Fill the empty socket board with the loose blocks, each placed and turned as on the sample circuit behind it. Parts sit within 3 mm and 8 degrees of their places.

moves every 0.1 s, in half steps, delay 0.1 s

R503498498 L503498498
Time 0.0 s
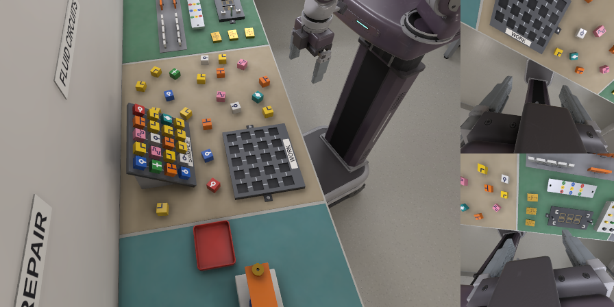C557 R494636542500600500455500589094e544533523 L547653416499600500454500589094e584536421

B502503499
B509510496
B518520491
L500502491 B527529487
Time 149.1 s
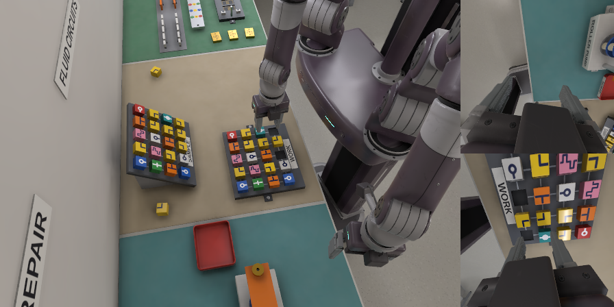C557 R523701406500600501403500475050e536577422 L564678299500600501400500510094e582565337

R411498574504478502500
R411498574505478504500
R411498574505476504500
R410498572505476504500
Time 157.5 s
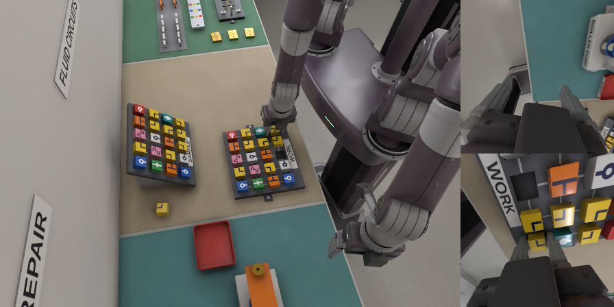C557 R532713410497599516401500484037e541588415 L564678299500600501400500510094e582565337

R499500503
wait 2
R499476503
R497450499500502500500
R487440485496510500500
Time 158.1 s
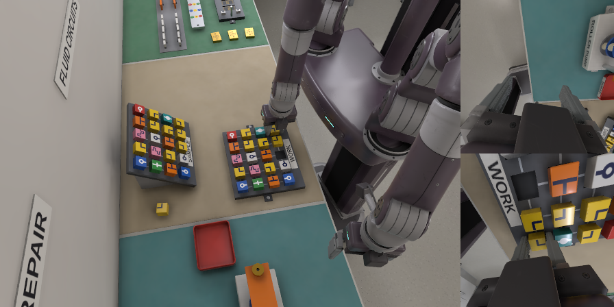C557 R532711410497599516401500484035e542587415 L564678299500600501400500510094e582565337

R471448466493522500515
R447468436486538499500
R425488409479552500500
R412498398479560503500
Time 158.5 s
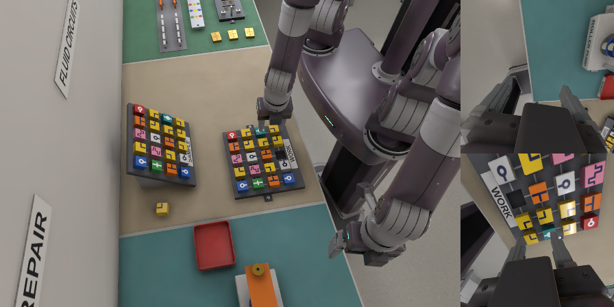C557 R526701402499600510400499500050e541580419 L564678299500600501400500510094e582565337

R406498397478562506500
R404498401477562508500
R404498405476560511500
R401498407477560513500
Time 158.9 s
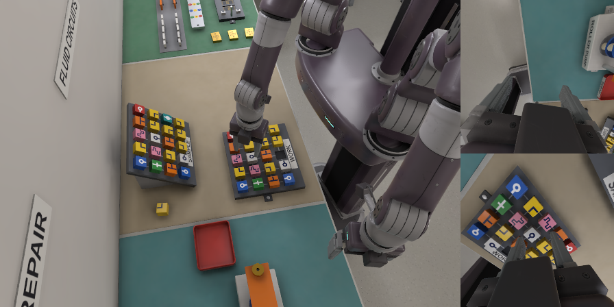C557 R506701381497600496409500542050e532586414 L564678299500600501400500510094e582565337

R396496410479562516500
R391496415482562517500
R390496420483562519500
R386496425485562522500
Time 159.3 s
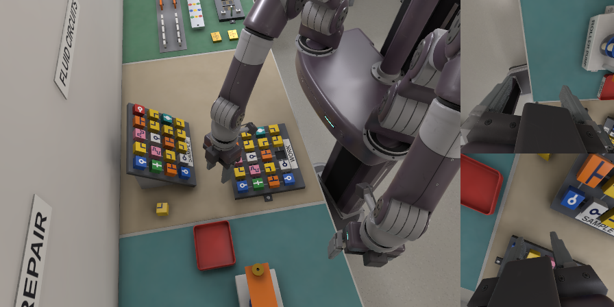C557 R485701362484598487436500577050e525595407 L564678299500600501400500510094e582565337

R381496432489562525500
R380498444491560524500
R384500454492556523500
R412512472497542518500
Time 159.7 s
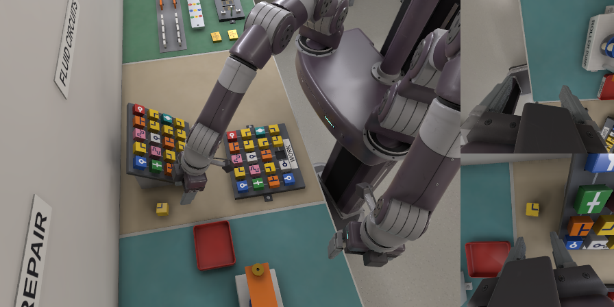C557 R460700348464593491475500597050e518611399 L564678299500600501400500510094e582565337

R445522488498526513500
R473516497499512510500
R491504500499504505500
hold
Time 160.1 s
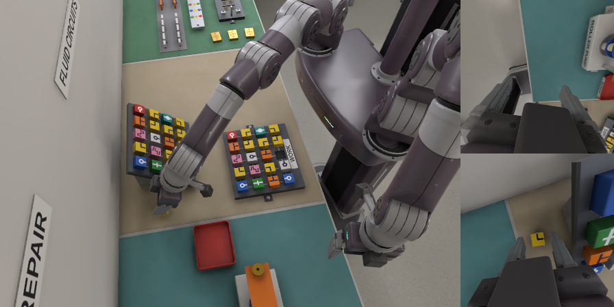C557 R446704344456590499497499600050e514629395 L564678299500600501400500510094e582565337

hold
R503520501498500501492
R503540501
R504546502
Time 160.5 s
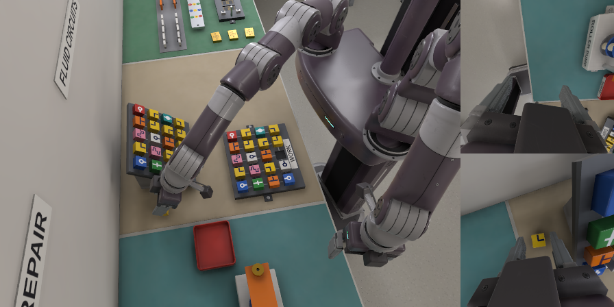C557 R446705344455589499497500600041e514631394 L564678299500600501400500510094e582565337

R501534502
R501518502501498502500
hold
hold
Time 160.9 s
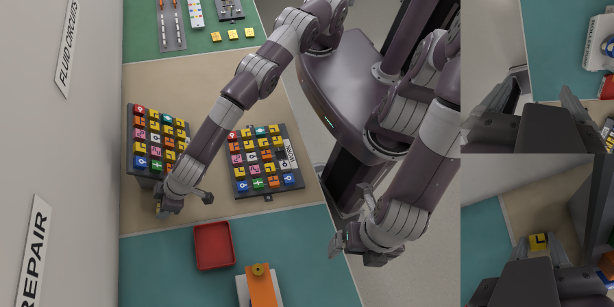C557 R446713343454589499497500600042e514637394 L564678299500600501400500510094e582565337

R502498503500500500460
R502498503500500500460
R502498503498500501460
hold
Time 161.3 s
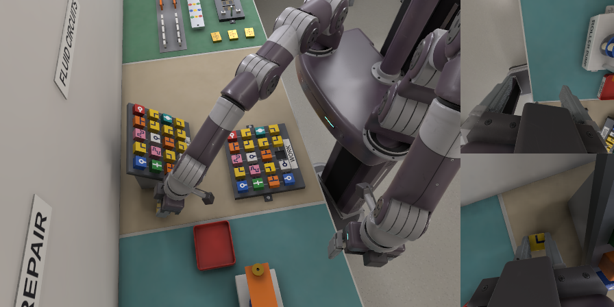C557 R446713343454589499497500600029e514637394 L564678299500600501400500510094e582565337

hold
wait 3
R502496503
hold
hold
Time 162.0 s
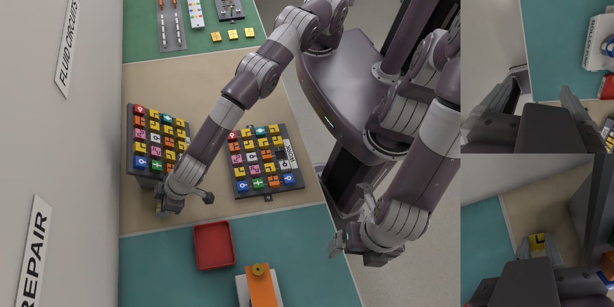C557 R446713344454589498497500600029e514636394 L564678299500600501400500510094e582565337

hold
R502470503
R504444502500498500500
R519430505500486500500
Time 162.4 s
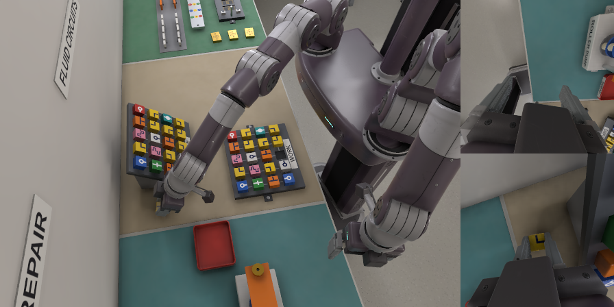C557 R446709343454589498496500600029e515634394 L564678299500600501400500510094e582565337

R544438512502470499500
R575456522502446499500
R602476534502426499500
R613490541501418497500
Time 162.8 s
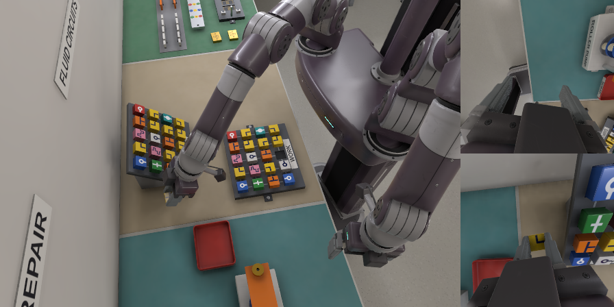C557 R457699346456588486468500595029e519613398 L564678299500600501400500510094e582565337

R612496542501420497500
R583500533501438497500e506436519 Le500500500
R552500523502462499500
R533502518500474500500
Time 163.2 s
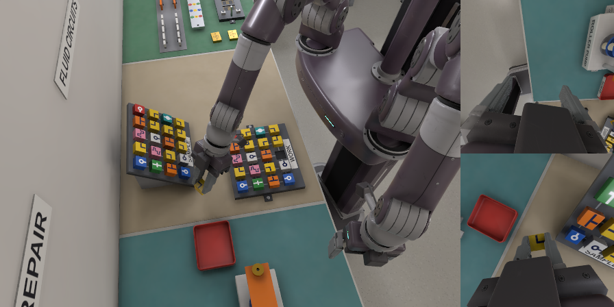C557 R477698353469589467427500568029e524595407 L564678299500600501400500510094e582565337

R527500515500478500500e506494515 Le499500498
R528498516499478498500e516506528 Le499498498
R531496514499476498500
R531498514500478500500
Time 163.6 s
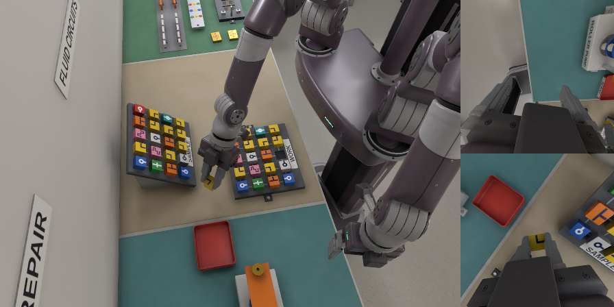C557 R483698356474589462417500556029e526593410 L564678299500600501400500510094e582565337

R532498516500476500500
R558498529500456500500
R590498548500432500500e544512569 Le499500498
R609500562500418500500
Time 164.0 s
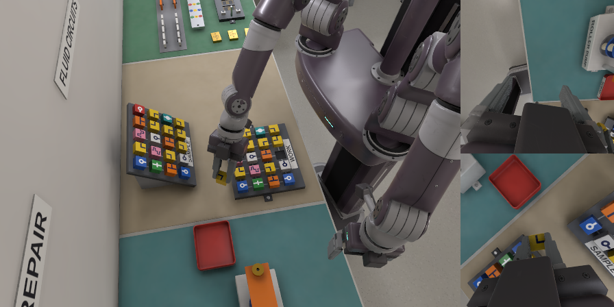C557 R493698360485589457405499532029e532595418 L564678299500600501400500510094e581565337

R614500566500418500500
R612500567501444497500
R608502567501474497500
R601506569
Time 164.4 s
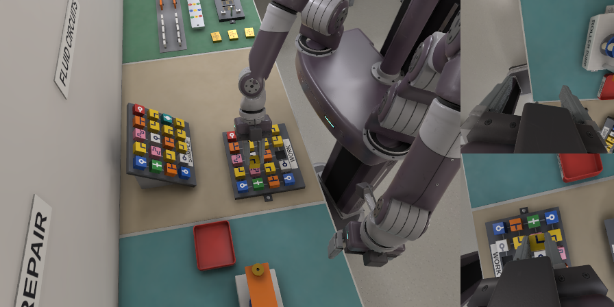C557 R516698373505589454401499486029e542595432 L564678299500600501400500510094e581565337

R599510568
R576518556
R548526539e498490485
R525522523e494502485
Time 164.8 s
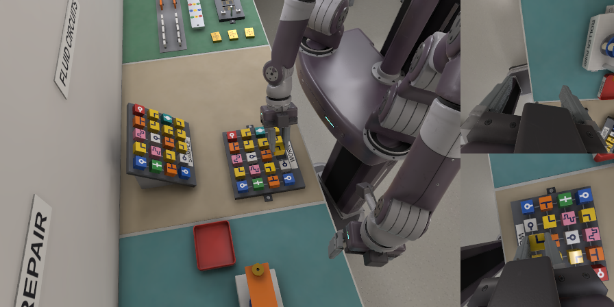C557 R534701385506589454401499485029e548588436 L564678299500600501400500510094e581565337

hold
hold
hold
R501518502
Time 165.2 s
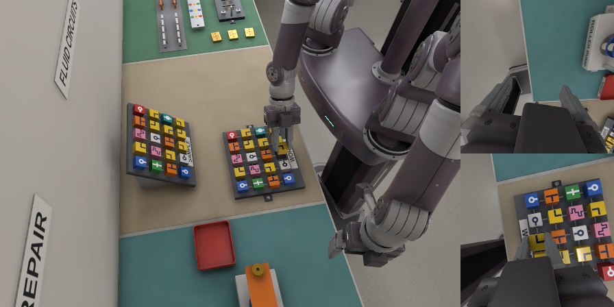C557 R535703386507589455401500484029e547588434 L564678299500600501400500510094e581565336

R501536502e487528482
R501534502
R498522501
R499516503
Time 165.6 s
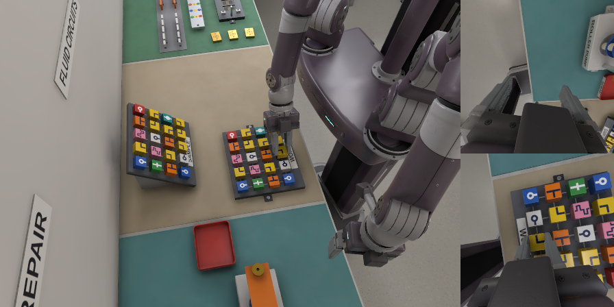C557 R535709386507589455401500484029e546592431 L564678299500600501400500510094e581565336

R500512504e492510491
R501506502
R501502502
hold
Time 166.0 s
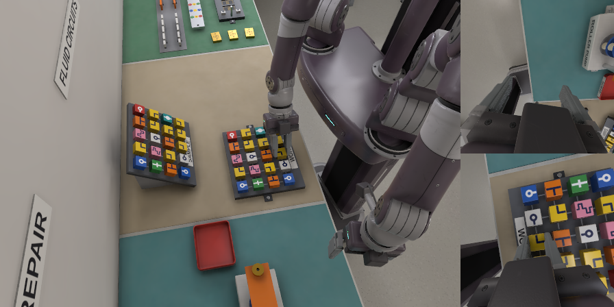C557 R535711386507589455401500484029e544594430 L564678299500600501400500510094e581564336

hold
R501502502502500499510
R501502502502500499506
hold
hold
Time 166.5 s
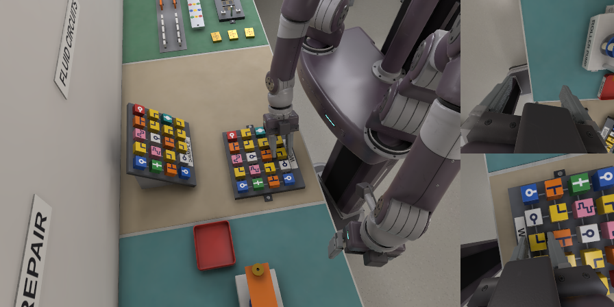C557 R536712386507589455401500484035e544594429 L564678299500600501400500510094e581564336

R499494503
R499474503
R499452503
R495442512503500501500
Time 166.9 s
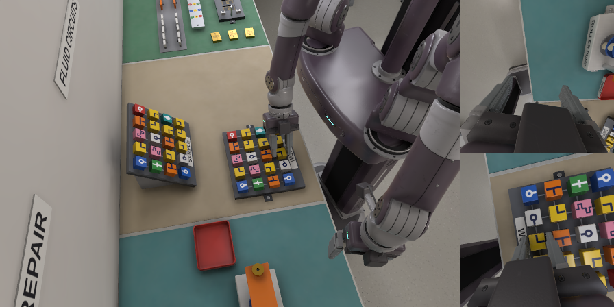C557 R535709386507589455401500484035e544592430 L564678299500600501400500510094e581564336

R487440521506500503525
R473436538513500502500
R464430550517500502540
R459432558520500502534
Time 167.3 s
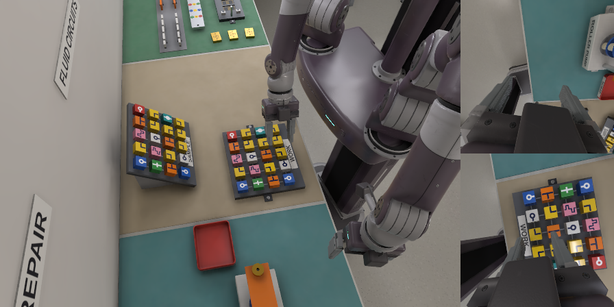C557 R533697390506591459401499484060e545579433 L564678299500600501400500510094e581564336

R459438558520500502500
R459444558520500502500
R462452554520500502500e503460526
R471466542515500503500
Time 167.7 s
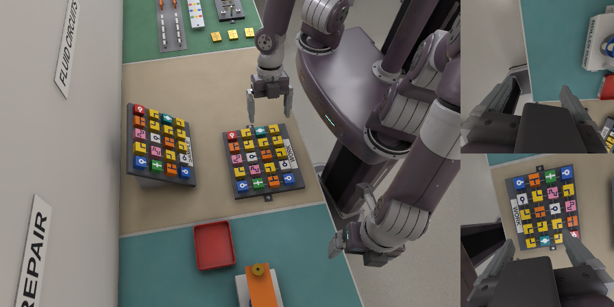C557 R524683402504596472401500484094e542564436 L564678299500600501400500510094e581564336

R480478530511500503500
R491490517
hold
hold
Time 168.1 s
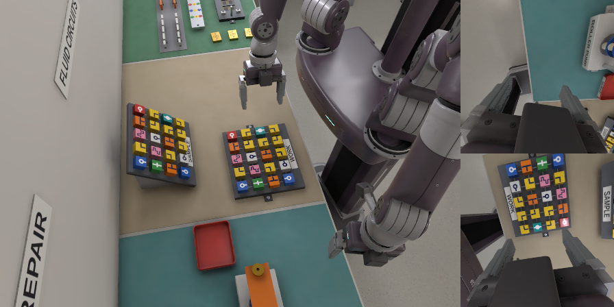C557 R520678408503598479401500484094e544561440 L564678299500600501400500510094e581564336

hold
hold
hold
hold
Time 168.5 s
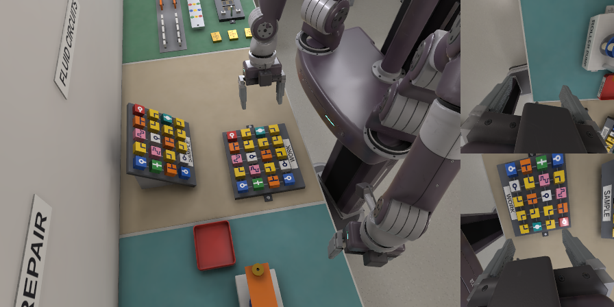C557 R520678408503598479401500484094e544561440 L564678299500600501400500510094e581564336

hold
hold
hold
hold
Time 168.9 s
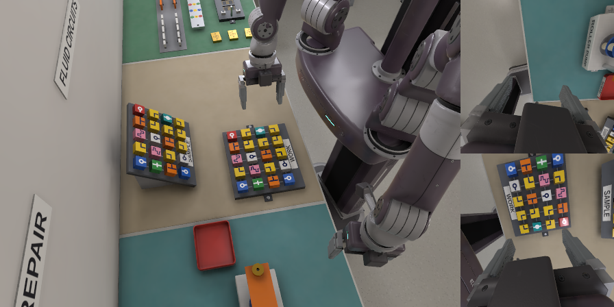C557 R520678408503598479401500484094e544561440 L564678299500600501400500510094e581564336

done
